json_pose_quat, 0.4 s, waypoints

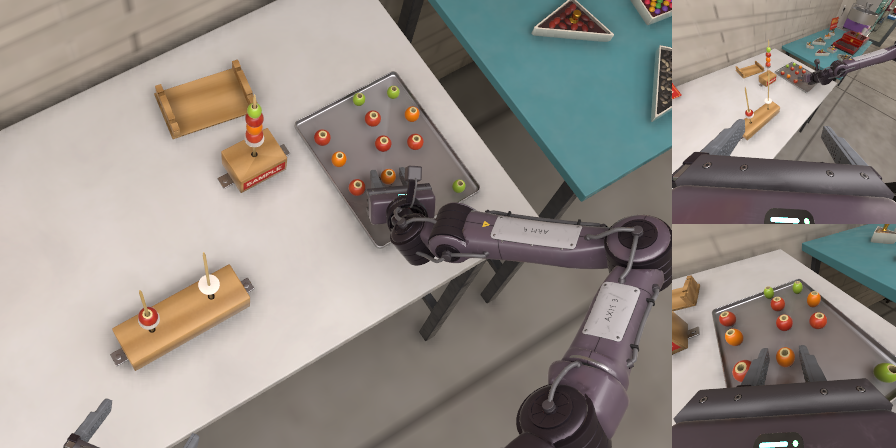R 524 -526 851, 59 -56 -58, -69 -73 0, 42. L 488 101 1174, 21 -81 -55, -95 -29 8, 110. Base. Camera 253 191 2405, 17 -35 -92, -78 -62 9
{"right": {"position": [0.524, -0.526, 0.851], "rotation": [0.168, 0.826, -0.329, 0.426], "gripper": 0.042}, "left": {"position": [0.488, 0.101, 1.174], "rotation": [0.310, 0.718, -0.507, 0.362], "gripper": 0.110}, "base": [0.000, 0.000, 0.000]}

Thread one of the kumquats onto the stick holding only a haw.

{"right": {"position": [0.527, -0.528, 0.845], "rotation": [0.169, 0.825, -0.328, 0.428], "gripper": 0.039}}
